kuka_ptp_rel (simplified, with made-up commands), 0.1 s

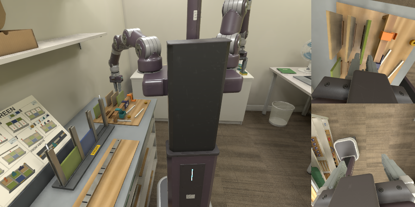R joints 35 18 18 126 0 19 -36, 297 -355 333, 0 0 -100, 0 -100 0, 94. L joints 34 76 14 45 0 45 -45, 499 483 151, 0 0 -100, -19 -98 0, 20. Torso joints 919. Base. Camera -781 145 683, 88 3 -47, 0 -100 -5

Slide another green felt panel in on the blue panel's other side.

L: PTP_REL {A1 0.03, A2 0.67, A3 -0.20, A4 -0.48, A5 0.00, A6 0.01, A7 -0.03}
